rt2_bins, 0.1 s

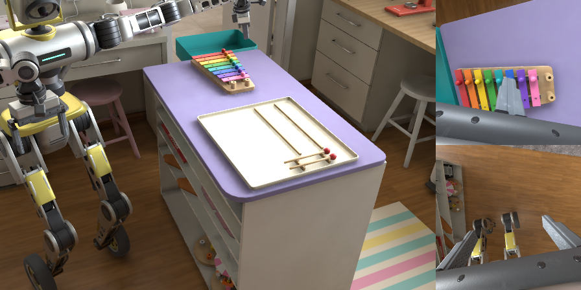R 363 -177 1019, 0 0 -100, 0 -100 0, 110. L 141 819 978, -1 26 -97, 73 -66 -19, 0. Base. Camera 1402 -539 1719, -59 57 -58, 68 73 2

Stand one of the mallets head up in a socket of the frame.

0 128 128 128 128 128 128 0 128 128 128 128 128 128 255 128 128 123
